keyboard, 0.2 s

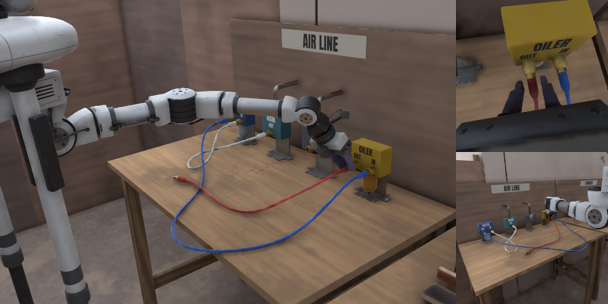R 309 566 1234, 52 84 15, 55 -20 -81, 31. Camera 680, -3 37 93, 100 8 0

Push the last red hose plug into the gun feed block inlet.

> a12 r15 s2
